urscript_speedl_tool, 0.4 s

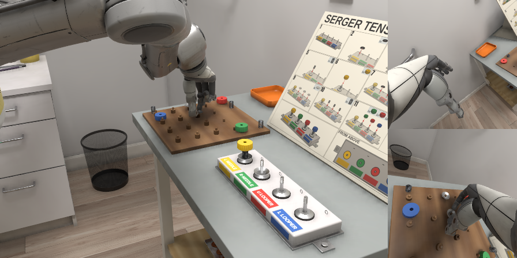R -5 377 942, 0 100 0, 34 0 94, 13, tips 16 30 122, 18 72 123, 7 47 80, -11 43 71. L -97 135 1252, 0 100 0, -97 0 -24, 104, tips 9 10 133, 25 -112 135, 6 -113 135, -11 -113 131. Base. Camera 1222, -2 41 91, 100 4 0

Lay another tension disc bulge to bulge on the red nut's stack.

speedl(in_tool([0.001, 0.001, 0.002, 0.00, 0.00, 0.00]), a=5) # right
rq_move(235) # right
set_thumb([0.000, 0.011, 0.000]) # right
set_index([-0.002, 0.001, 0.000]) # right
set_middle([0.000, 0.000, 0.000]) # right
set_ring([0.000, 0.000, 0.000]) # right
speedl(in_tool([0.000, 0.000, 0.000, 0.00, 0.00, 0.00]), a=5) # left
rq_move(0) # left
set_thumb([0.000, 0.000, 0.000]) # left
set_index([0.000, 0.000, 0.000]) # left
set_middle([0.000, 0.000, 0.000]) # left
set_ring([0.000, 0.000, 0.000]) # left
set_base([0.000, 0.000, 0.000])
